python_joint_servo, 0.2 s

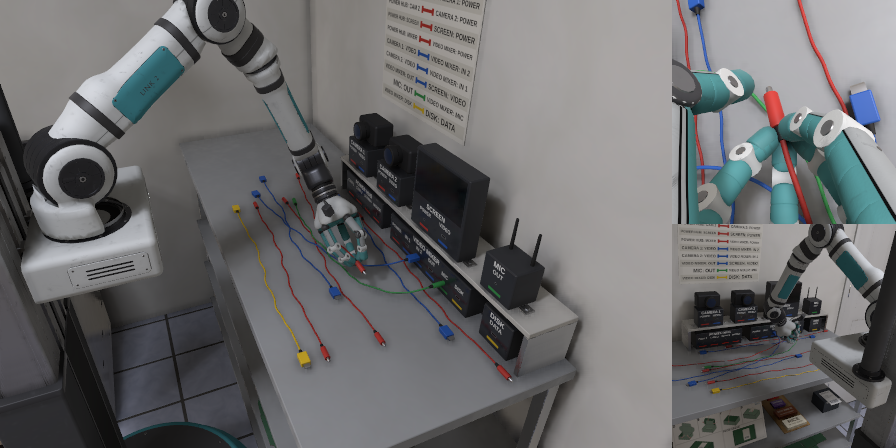R joints -17 47 107 -62 49 -35, 575 -16 83, 16 -65 -74, -17 72 -67, 29, tips 0 -44 147, 7 -2 146, 7 11 149, -7 10 148, -11 -2 148. Torso joints 790. Base. Camera 176 -842 755, 33 78 -53, 92 -39 0
arm.servo_j([-0.297, 0.824, 1.870, -1.081, 0.859, -0.603])
arm.gripper.move(0.029)
arm.move_thumb(0.000, -0.044, 0.147)
arm.move_index(0.007, -0.002, 0.146)
arm.move_middle(0.007, 0.011, 0.149)
arm.move_ring(-0.007, 0.010, 0.148)
arm.move_little(-0.011, -0.002, 0.148)
torso.move(0.790)
base.move(0.000, 0.000, 0.000)

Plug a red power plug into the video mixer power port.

arm.servo_j([-0.299, 0.825, 1.869, -1.080, 0.860, -0.603])
arm.gripper.move(0.014)
arm.move_index(-0.009, 0.003, 0.134)
arm.move_middle(0.005, 0.006, 0.147)
arm.move_ring(-0.005, 0.007, 0.147)
arm.move_little(0.003, 0.001, 0.140)
base.move(-0.001, -0.060, -0.001)
